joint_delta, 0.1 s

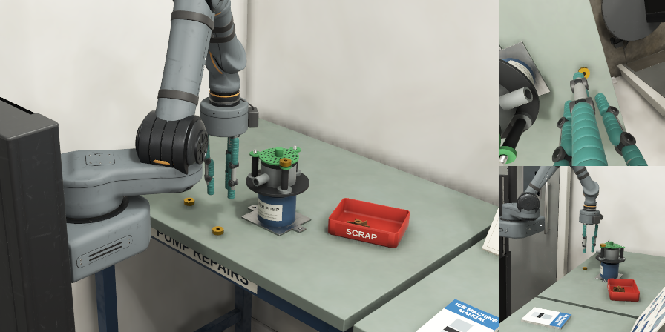R joints 34 -62 23 125 -10 37 86, 451 50 114, -1 0 -100, -93 -38 1, 39. Torso joints 820. Base. Camera -686 -1116 912, 66 63 -42, 70 -72 2

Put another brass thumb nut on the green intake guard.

R517464578524539378288500 B500500500
